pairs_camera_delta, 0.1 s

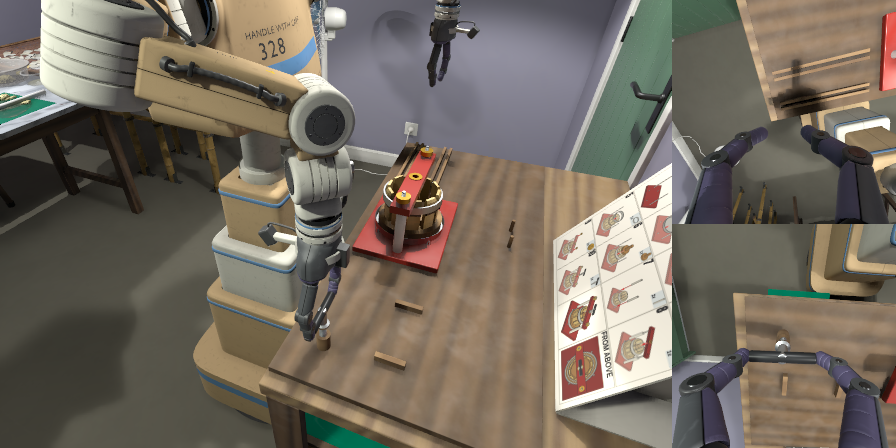R -21 127 609, 0 79 61, 36 -57 74, 73, tips 0 -47 146, 0 43 146. L 273 -394 1084, 0 79 61, -55 51 -67, 38, tips 0 28 146, 0 -26 146. Base. Camera 1394, 0 -79 -61

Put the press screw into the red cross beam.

R: position x=+4 y=-45 z=-26 rotation rx=-0.1 ry=-12.0 rz=-8.6 grip=-14 thumb thumb_x=+0 thumb_y=+25 thumb_z=-4 index index_x=+0 index_y=-36 index_z=-8 | L: position x=+0 y=+0 z=+0 rotation rx=-0.1 ry=+0.0 rz=+0.0 thumb thumb_x=+0 thumb_y=+0 thumb_z=+0 index index_x=+0 index_y=-1 index_z=+0 | base forward=+0 left=+0 turn_left=+0.0
